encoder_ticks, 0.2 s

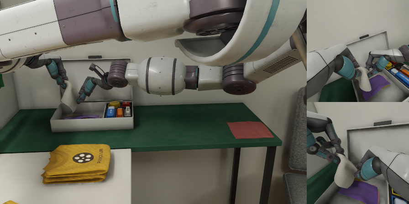R joints 70 4 -67 67 7 -43 97, 880 255 92, 27 60 -75, 96 -23 16, 0, tips 22 49 154, 24 68 156, 9 54 88. L joints 89 50 -81 66 127 -40 -35, 880 314 171, 2 -41 -91, -84 48 -24, 0, tips 20 -46 154, 25 -65 155, 9 -56 78. Torso joints 516. Base. Camera -345 500 519, 84 -41 -35, -44 -90 -1
2847,2096,1287,2814,2128,1556,3154,0,22,49,154,24,68,156,9,54,88,3059,2619,1124,2794,3489,1590,1652,0,20,-46,154,25,-65,155,9,-56,78,516,0,0,2048

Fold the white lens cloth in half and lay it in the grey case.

2847,2096,1287,2814,2128,1557,3154,1,23,61,150,26,56,152,9,54,84,3059,2619,1124,2793,3489,1590,1652,0,22,-57,150,27,-54,151,9,-56,79,516,0,0,2048
